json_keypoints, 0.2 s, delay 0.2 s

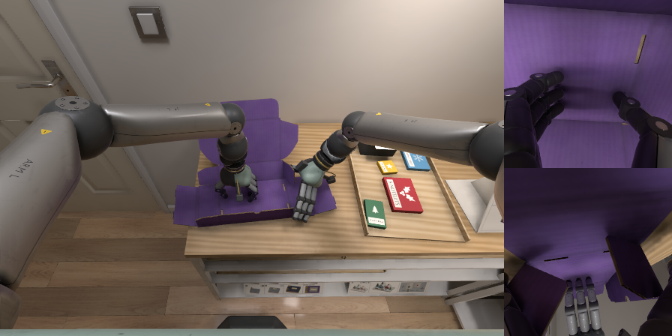R 542 -117 822, -21 56 -80, -98 -18 13, 126, tips 0 -102 126, 23 101 130, 0 99 131, -23 104 127. L 543 46 820, 0 -1 -100, -9 100 -1, 62, tips 0 41 145, 23 -38 146, 0 -39 146, -23 -39 147. Base. Head 0 53. Camera 128 -1 1506, 60 0 -80, 0 -100 0
{"right": {"points": [566.9, -185.2, 917.8, 613.2, -104.2, 812.7, 470.7, -130.6, 831.2], "thumb": [0.0, -102.4, 125.5], "index": [23.0, 100.5, 129.9], "middle": [0.0, 99.0, 130.9], "ring": [-23.0, 103.9, 127.5]}, "left": {"points": [542.8, 46.8, 940.2, 539.1, 86.6, 819.9, 546.8, 5.3, 820.5], "thumb": [0.0, 40.8, 144.9], "index": [23.0, -37.9, 146.4], "middle": [0.0, -38.6, 146.4], "ring": [-23.0, -38.7, 146.6]}, "base": [0.0, 0.0, 0.000], "head": [0.000, 0.920]}

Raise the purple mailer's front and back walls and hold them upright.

{"right": {"points": [560.8, -185.3, 927.1, 610.0, -102.9, 824.5, 467.3, -131.5, 837.1], "thumb": [0.0, -97.2, 129.1], "index": [23.0, 93.3, 134.4], "middle": [0.0, 92.1, 134.5], "ring": [-23.0, 101.3, 129.4]}, "left": {"points": [541.9, 48.1, 930.5, 537.1, 90.9, 810.8, 544.8, 6.6, 810.3], "thumb": [0.0, 41.8, 145.1], "index": [23.0, -38.7, 146.8], "middle": [0.0, -40.4, 146.8], "ring": [-23.0, -39.7, 147.5]}, "base": [-0.1, 0.0, 0.000], "head": [0.003, 0.920]}
